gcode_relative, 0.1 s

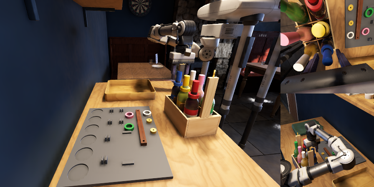R 529 250 220, 1 0 -100, 100 3 1, 56. Base. Camera 843 896 427, -16 -90 -40, -99 17 2

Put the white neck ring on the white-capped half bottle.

G91 G1 X-0.2 Y0.0 Z11.3
